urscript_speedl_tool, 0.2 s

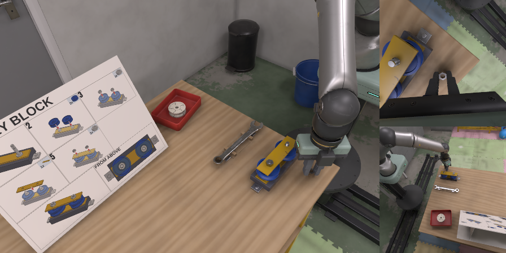R 281 640 435, 0 100 0, 100 0 -3, 16. Camera 662, -5 72 69, 100 6 0

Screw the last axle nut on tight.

speedl(in_tool([0.015, -0.016, -0.087, 0.00, -0.01, -0.80]), a=5)
rq_move(225)
